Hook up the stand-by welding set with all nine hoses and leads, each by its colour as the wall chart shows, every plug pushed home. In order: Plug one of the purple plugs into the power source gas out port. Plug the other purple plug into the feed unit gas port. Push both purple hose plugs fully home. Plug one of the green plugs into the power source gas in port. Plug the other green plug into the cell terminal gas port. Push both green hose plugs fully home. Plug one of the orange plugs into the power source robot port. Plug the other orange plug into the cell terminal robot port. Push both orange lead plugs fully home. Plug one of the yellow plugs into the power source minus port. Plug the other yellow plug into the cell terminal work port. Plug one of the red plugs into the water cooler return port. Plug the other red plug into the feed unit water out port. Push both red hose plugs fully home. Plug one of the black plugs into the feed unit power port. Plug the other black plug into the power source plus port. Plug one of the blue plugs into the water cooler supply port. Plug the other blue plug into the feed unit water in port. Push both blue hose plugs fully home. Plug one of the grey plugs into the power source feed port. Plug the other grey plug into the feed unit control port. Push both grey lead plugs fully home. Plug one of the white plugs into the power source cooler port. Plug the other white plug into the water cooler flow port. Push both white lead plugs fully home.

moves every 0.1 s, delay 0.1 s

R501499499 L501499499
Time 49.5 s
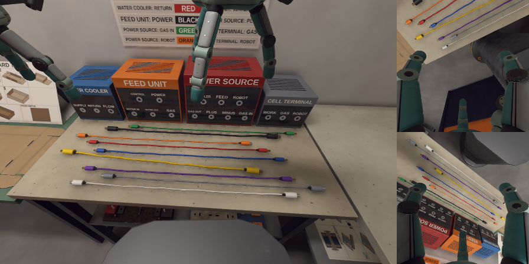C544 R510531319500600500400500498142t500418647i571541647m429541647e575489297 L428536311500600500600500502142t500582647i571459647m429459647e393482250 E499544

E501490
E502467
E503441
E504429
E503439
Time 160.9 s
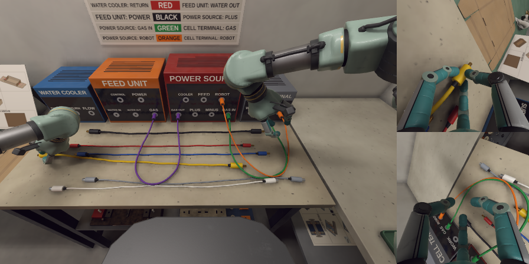C545 R564590348564576500424564499036t500474647i522513646m478513646e584519314 L359624346430571505429429504015t500512644i516493646m485493645e370564282 E500545

hold
L501497499m517505491
Li482505491
R501499499 Lm518505491
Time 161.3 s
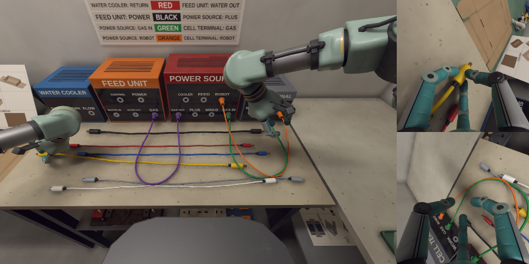C545 R564590348564576500424564499036t500474647i522513646m478513646e584519314 L359623346429570505430428504015t500512644i516493646m485493645e370563282 E500545

L501496499
R500499498 L498490497
R498499498 L495482495500499500500t500496499m518504491
R493497496 L490473492
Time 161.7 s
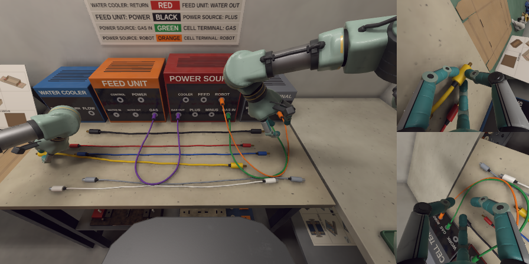C545 R564590348564576500424564499036t500474647i522513646m478513646e584519314 L359622346429570505430428504015t500512644i515492646m485493646e370563282 E500545

R488494495 L487467489500498500500t500497499i482504491m519504491
R480489492 L483461487500498500500
R472484489 L479459484500497500500m518504491
R462480486 L476460483500497500500
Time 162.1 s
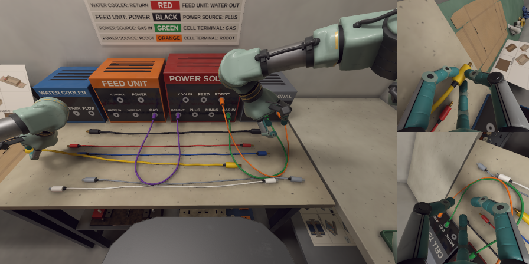C545 R560588347564576500424565499036t500474647i522513646m478513646e581518315 L354613343429570503430428503015t500512644i515492646m485492646e367560278 E500545

R454479483e459481500 L476465483500497500500t500498499
R447480480e453482499 L477472484500497500500
R443483477e448484498 L479478485499497501500i481504490m519504490
R440487475e444486497 L482485487t500499499
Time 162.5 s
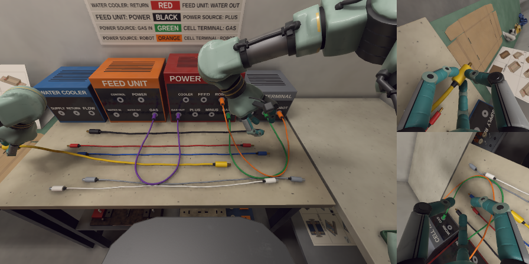C545 R546582342565576501424565499036t500474647i522513646m478513646e570511314 L347603338429570501430429501015t500512644i515492646m485492646e364556272 E500545

R439492474 L485489488500498501500t500499500
R440499475500499500500 L488494490
R442505477 L490496491500498500500t500499500
R446512481 L493497493
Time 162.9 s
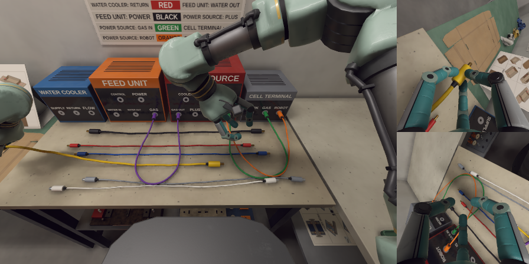C545 R528580335565576501424565499036t500474647i522513646m478513646e553507313 L342600335428570500430428500015t500512644i515492646m485492646e363555268 E500545

R452516485 L494498495
R460520490
R469520494 L499498498t500500501
R478517497e478521505 Lm519503490
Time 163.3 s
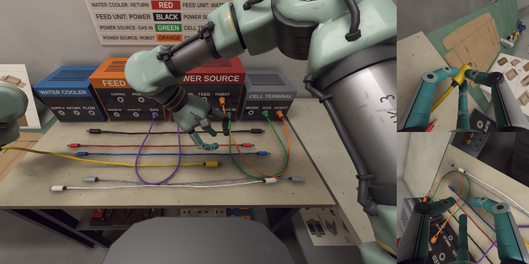C545 R513585331565576501424565499036t500474647i522513646m478513646e538509312 L340600334428570498430428499015t500512644i515492646m485492646e362555267 E500545

R485513498
Li480503490
hold
Lt500501500
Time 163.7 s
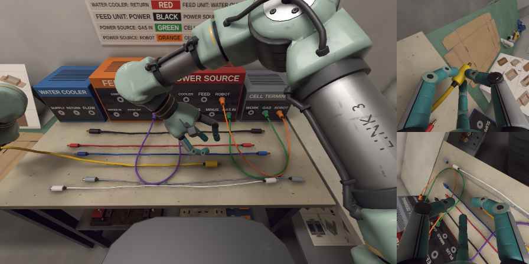C545 R508590330565576501424565499036t500474647i522513646m478513646e532514313 L340600333428570498430428499015t500512645i515491646m485491646e362555267 E500545

hold
L501498498
hold
hold
